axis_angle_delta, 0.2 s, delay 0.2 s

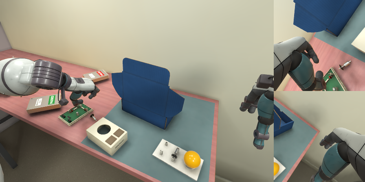R 560 -612 230, 0 -1 -100, 100 0 0, 119, tips 21 -14 152, 30 130 154, 6 130 155. L 614 23 92, 22 29 -93, -89 45 -7, 14, tips 24 -34 133, 26 -83 135, 8 -55 92. Camera 152 -403 546, 78 28 -56, 35 -94 2

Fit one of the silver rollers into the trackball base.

right position: 0.0 0.0 0.0; thumb: 0.0 0.0 0.0
left position: -1.1 -2.5 -0.4; rotation: 0.04 0.33 -0.94 6.2; gripper: 1.3; thumb: 0.0 0.1 -0.1; index: 0.0 0.3 0.0; middle: 0.0 0.0 0.0
